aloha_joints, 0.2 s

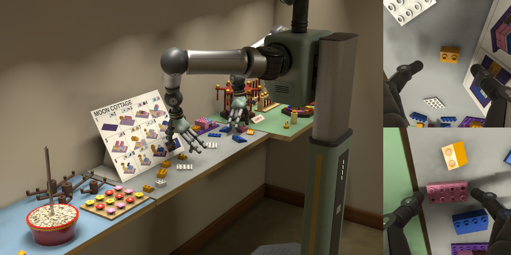R joints 93 42 -116 113 -70 2 68, 412 -215 817, -17 1 -99, 0 100 1, 69, tips 0 -44 145, 23 103 129, 0 43 147, -23 103 129. L joints 101 56 -124 114 -58 4 -32, 439 263 832, -5 -18 -98, 100 5 -6, 70, tips 0 45 145, 23 -103 129, 0 -43 146, -23 -102 129. Torso joints 724. Base. Camera -749 1889 1603, 54 -78 -32, -82 -57 0
[1.764, 0.977, -2.172, 1.991, -1.008, 0.067, -0.551, 0.56, 0.000, 0.045, 0.145, 0.023, -0.103, 0.129, 0.000, -0.043, 0.146, -0.023, -0.102, 0.129, 1.626, 0.739, -2.033, 1.965, -1.215, 0.034, 1.188, 0.55, 0.000, -0.044, 0.145, 0.023, 0.103, 0.129, 0.000, 0.043, 0.147, -0.023, 0.103, 0.129, 0.724, 0.000, 0.000, 0.000]

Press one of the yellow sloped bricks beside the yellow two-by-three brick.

[1.764, 0.978, -2.172, 1.991, -1.008, 0.067, -0.551, 0.56, 0.000, 0.045, 0.145, 0.023, -0.103, 0.129, 0.000, -0.044, 0.146, -0.023, -0.102, 0.130, 1.604, 0.734, -2.038, 1.950, -1.197, 0.015, 1.171, 0.55, 0.000, -0.044, 0.145, 0.023, 0.103, 0.129, 0.000, 0.043, 0.147, -0.023, 0.103, 0.129, 0.724, 0.000, 0.000, 0.000]
